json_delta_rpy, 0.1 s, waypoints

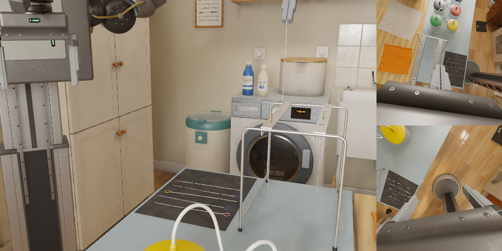R 456 34 1178, 0 0 -100, 0 -100 0, 110. L 465 573 1297, 35 -36 -86, -71 -70 0, 0. Camera 1192 27 1263, -90 37 -24, 38 92 -1

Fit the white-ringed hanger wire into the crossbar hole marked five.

{"right": {"position": {"x": 0.2, "y": 0.1, "z": 0.0}}, "left": {"position": {"x": 11.5, "y": 51.3, "z": 18.8}, "rotation": {"roll": -0.1, "pitch": 0.4, "yaw": 0.4}}}
